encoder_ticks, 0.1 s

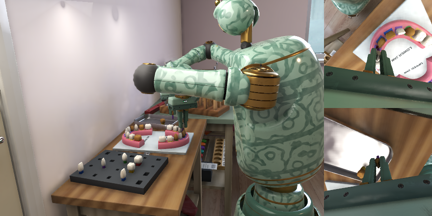R joints 131 57 -124 120 122 -87 -29, 468 -272 64, 0 0 -100, -93 -38 0, 10. L joints 112 2 -96 109 124 -101 82, 378 -56 73, 2 1 -100, 83 56 2, 10. Torso joints 188. Base. Camera 191 987 432, 25 -93 -26, -97 -24 -5
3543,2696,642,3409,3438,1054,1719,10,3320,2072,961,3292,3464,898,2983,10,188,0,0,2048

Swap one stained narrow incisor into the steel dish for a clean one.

3518,2696,641,3408,3408,1073,1718,0,3300,2070,948,3291,3437,908,2980,0,188,0,0,2048
